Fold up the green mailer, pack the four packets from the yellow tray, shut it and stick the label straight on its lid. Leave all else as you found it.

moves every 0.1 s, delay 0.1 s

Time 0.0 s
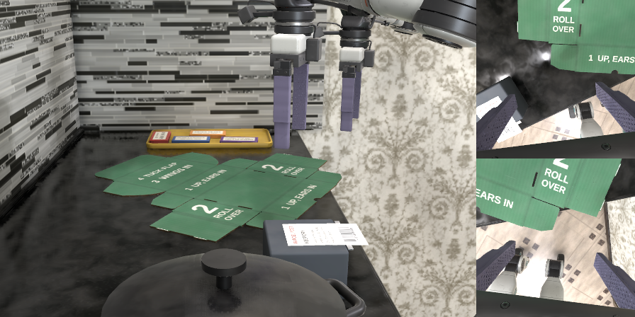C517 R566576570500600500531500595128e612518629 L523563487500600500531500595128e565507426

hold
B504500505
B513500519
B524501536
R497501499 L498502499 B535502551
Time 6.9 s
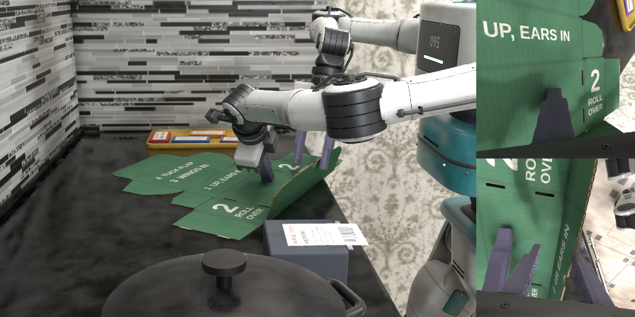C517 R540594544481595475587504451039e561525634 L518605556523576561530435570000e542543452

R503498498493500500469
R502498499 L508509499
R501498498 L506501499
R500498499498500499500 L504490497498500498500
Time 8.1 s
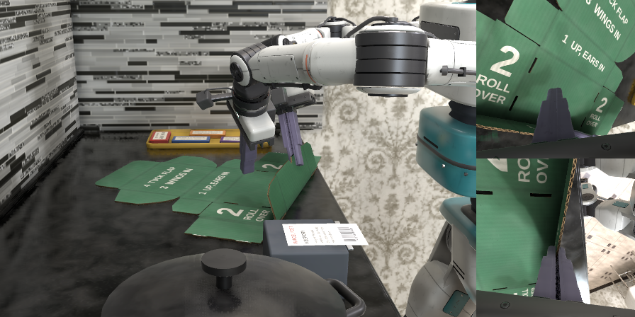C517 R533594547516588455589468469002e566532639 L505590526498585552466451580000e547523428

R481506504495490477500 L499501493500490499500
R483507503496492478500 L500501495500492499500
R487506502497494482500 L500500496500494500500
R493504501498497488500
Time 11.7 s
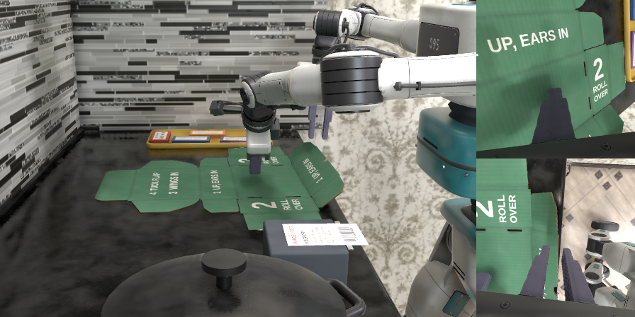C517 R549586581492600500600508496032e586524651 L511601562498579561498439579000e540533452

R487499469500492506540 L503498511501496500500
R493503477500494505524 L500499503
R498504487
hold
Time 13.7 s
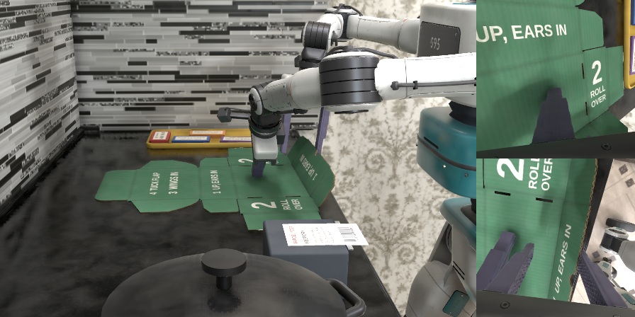C517 R537593568488599493599512508061e570524642 L512605566495578563494437578000e540534456

R490500500486498495480
R493506500487498495500
R498509501488499495460
R502506501490500495500
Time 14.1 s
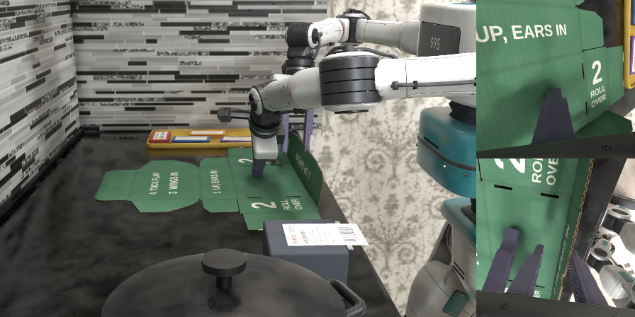C517 R535593568495596473599507508030e579527648 L512605566495578563494437578000e540534456

R504501501491500495500
R500499500494500497500 L501512500
R500498501497500498500 L501510500
R500498501499500499500 L501501499
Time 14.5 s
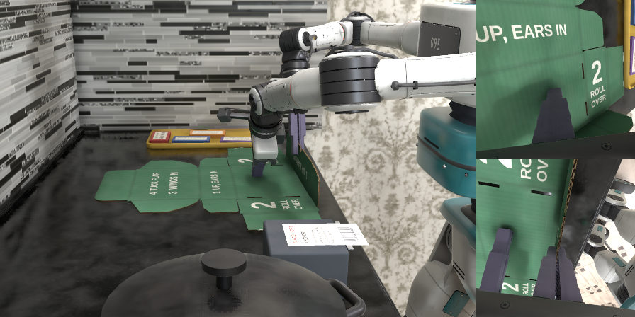C517 R536594568502593464600501507002e583530650 L512605566495578563494437578000e540534456

R500498500499500499500 L501491497498500500500
R498499497499501496500 L501480482496498501500
R496500493500502492500 L501471464494496503500
R494501487501502487500 L500475445493495504500
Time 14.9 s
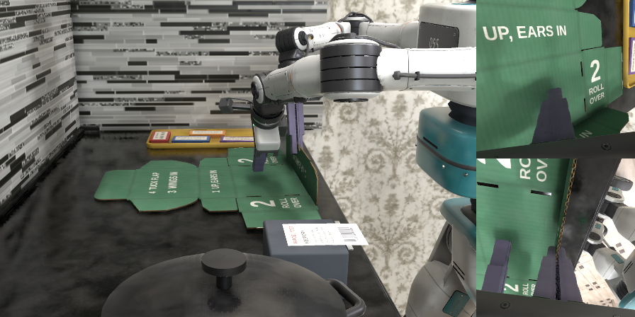C517 R536594567505593463600497506002e582530649 L513599561493581559493441580000e540529453

R492502483501503484500e465496478 L499481434493495504500e514467452
R490502479500504482500 L496485429493496504500e519473450
R489502478500505480500 L494488433493498503500
R488504477500505477500 L493494452495501502500
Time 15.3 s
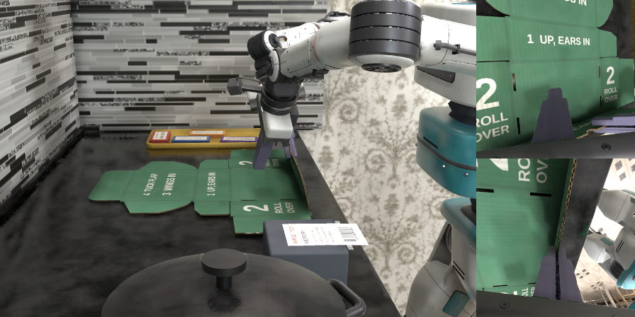C517 R532594560526589463596472501002e568529640 L511590533483585550491448585000e546515433

R487505477499505475500 L492498471498504500500
R487507480498505474500 L491500481499505499500
R488508483498504475500 L492501485499504500500
R492506490498503482500 L496501492
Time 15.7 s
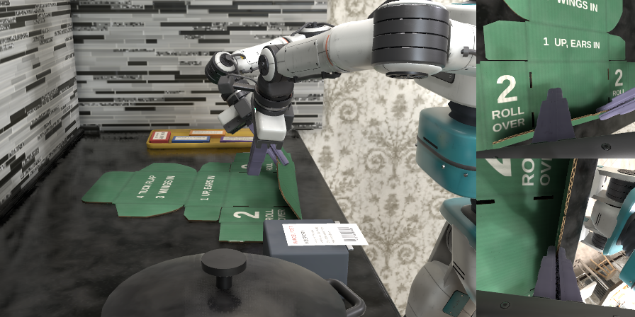C517 R526596550555572459578437495002e552534622 L508589520485586548496451587000e551516422

R496504497499501491500 L499500497500501500500
R501500501500500505500
R506496500501500518500
R508493500501500525500
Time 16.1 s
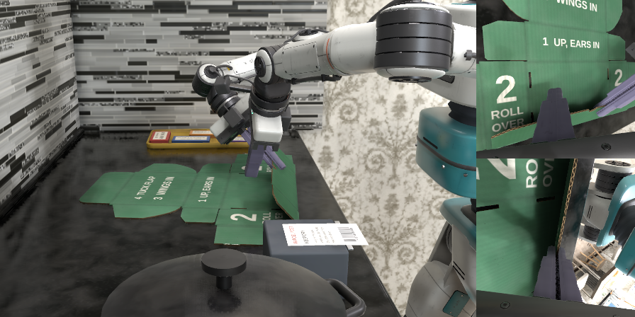C517 R525597548558570458575434494002e548538614 L507589519486586548498451587000e551517421

R510494500501500527500e526478540
R512495500502500529500
R514496500502500531538
R515498500502500532500
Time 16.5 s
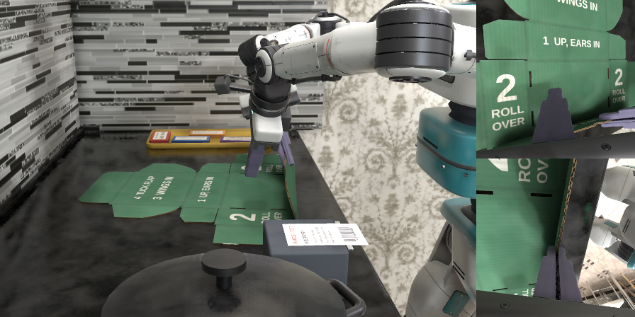C517 R530594548521590461596474491002e559528632 L507589519486586548498451587000e551517421

R515499499502499530500
R512500498501499522500
R507500498500499514500
R503500499500499506500
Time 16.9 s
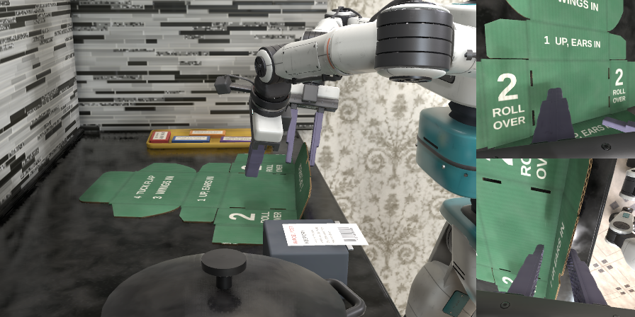C517 R535594548484592464599514491040e571526642 L507589519486586548498451587000e551517421

R502497501 L500501502
R502480504502500499500 L501505515502503498500
R504464510505500498500 L502510530504505496500
R512469525510501494500e506478502 L503513539504507495500
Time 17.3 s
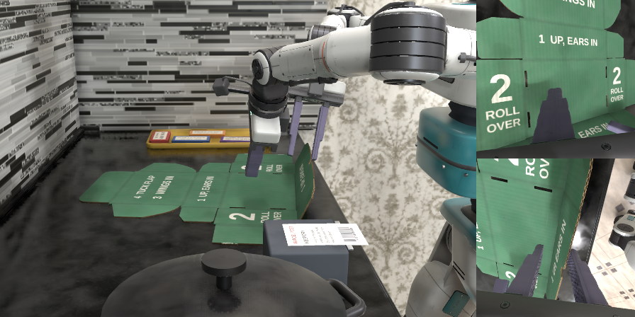C517 R536588549481592466598517492040e573524644 L507591523489586550499449586000e550518423

R520483542514501491460 L503514544505508495500
R524496552516501491500 L503515543505508496500
R525504554517501491500 L502516538505507496500
R522506549515502492500 L499517524504504498500e493517523
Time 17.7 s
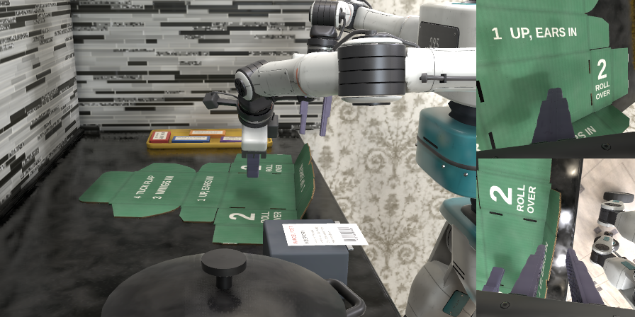C517 R544581564490598482599509493034e578518646 L509596539500583556504444583000e543527437

R518505540512501493500 L497518510502502499500
R511503523508500495500 L497511503
hold
R500501501
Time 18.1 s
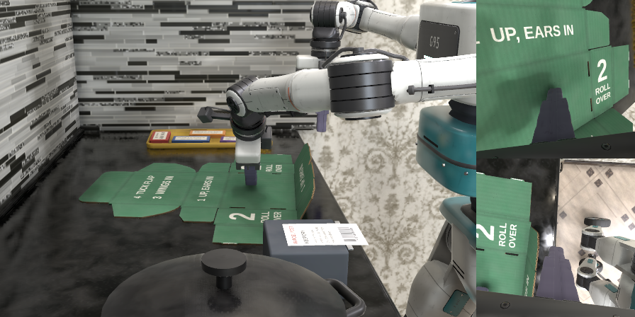C517 R551583581500600499600500492000e583519649 L508603546505581558507441581000e542533443

hold
hold
hold
R499515501 L498509502
R498530502500501500500 L497516505
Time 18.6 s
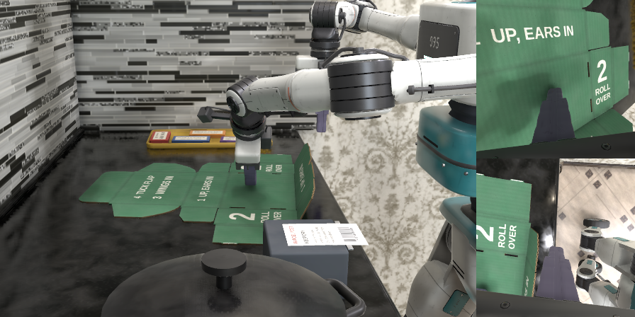C517 R551584581500600500600500492000e583519649 L508603546505581558507441581000e542533443

R498534503 L499513505
R497531503 L500511502
R495527502
R492521501
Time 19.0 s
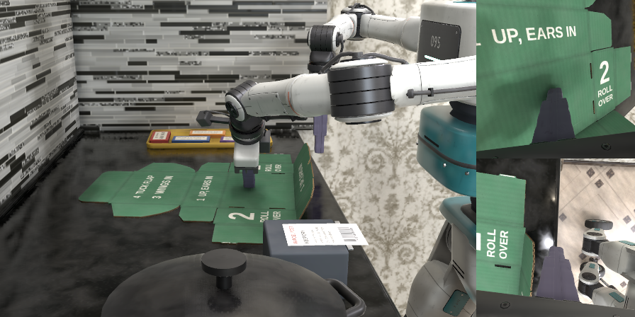C517 R551598582500600500600500491000e583524649 L507605547505581559507441580000e542535444

R484506504
R474493509e497495498
R467487506e491492495
R463486499e482492489
